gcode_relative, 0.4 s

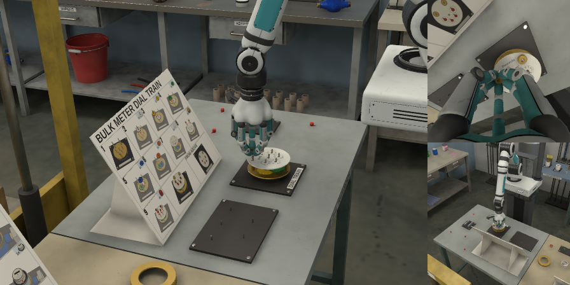R 455 103 96, 0 0 -100, -100 -5 1, 13, tips 0 -14 147, 14 -5 147, 9 12 147, -9 12 147, -14 -5 146. Base. Camera -23 1389 852, 37 -80 -47, -92 -40 -4

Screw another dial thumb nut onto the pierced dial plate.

G91 G1 X-0.4 Y-1.4 Z0.0 A0.0 B0.0 C0.0 S0.1
